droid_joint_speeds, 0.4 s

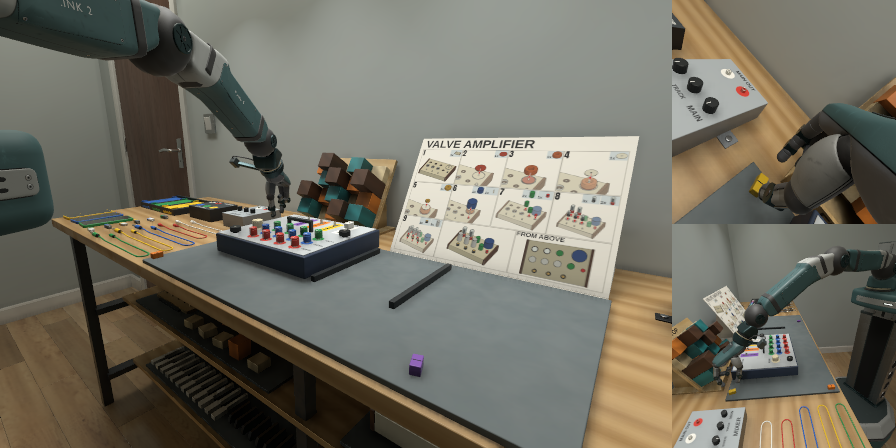R joints 1 78 42 20 9, 849 5 64, 5 10 -99, 99 -15 4, 18, tips 15 24 125, 15 70 126, 6 43 74. Torso joints 700. Base. Camera -104 -406 266, 94 23 -23, 24 -97 -1

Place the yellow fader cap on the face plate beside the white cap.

[0.01, 0.16, -0.15, 0.00, -0.02, 0.81, 0.000, 0.000, 0.000, 0.000, 0.000, 0.000, 0.000, 0.000, 0.000, 0.000, 0.000, 0.000, 0.000]
